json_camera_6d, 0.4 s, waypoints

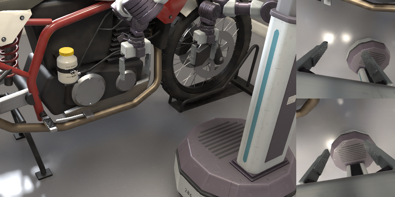R 247 -181 1755, -5 84 54, 84 -26 48, 104. L -54 -101 1556, -6 84 54, 84 -25 48, 104. Camera 1333, 6 -84 -54
{"right": {"position": [0.247, -0.181, 1.755], "rotation": [-0.542, -0.479, 0.691, 0.839, -0.256, 0.480], "gripper": 0.104}, "left": {"position": [-0.054, -0.101, 1.556], "rotation": [-0.541, -0.479, 0.691, 0.839, -0.254, 0.482], "gripper": 0.104}}

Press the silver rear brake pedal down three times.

{"right": {"position": [0.241, -0.095, 1.809], "rotation": [-0.542, -0.480, 0.690, 0.838, -0.254, 0.482], "gripper": 0.104}, "left": {"position": [-0.059, -0.016, 1.611], "rotation": [-0.542, -0.480, 0.690, 0.839, -0.253, 0.483], "gripper": 0.104}}
